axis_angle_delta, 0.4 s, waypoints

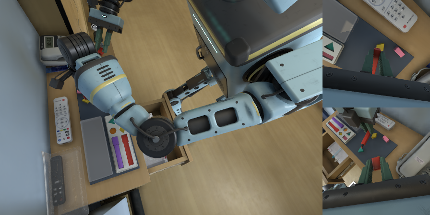R 479 -163 252, 43 58 -69, 81 -59 1, 20. L 566 -18 181, 14 5 -99, 37 -93 1, 15. Base. Camera 478 340 721, -26 -39 -88, -94 32 14

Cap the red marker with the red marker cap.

right position: -0.6 7.9 -2.7; rotation: 1.00 0.07 0.03 0.5; gripper: 0.0
left position: 0.2 9.7 1.0; rotation: 0.00 0.01 1.00 22.3; gripper: 0.0
base: 0.0 0.0 0.0
